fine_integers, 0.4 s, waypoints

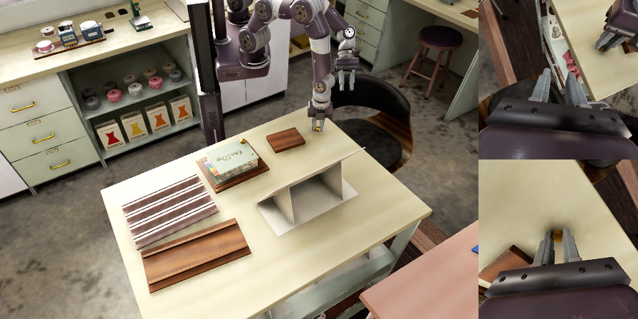R 277 -447 17, 0 0 -100, 96 -27 0, 19. L 435 -323 105, -11 -66 -74, -99 17 -1, 30. Base. Camera -157 -1487 1011, 6 68 -73, 99 -15 -6
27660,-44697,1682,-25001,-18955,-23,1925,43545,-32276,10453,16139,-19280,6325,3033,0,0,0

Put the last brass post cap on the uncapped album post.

24244,-47213,5682,-24949,-18913,47,11,43518,-32188,10494,16157,-19367,6247,3033,0,-21,-3
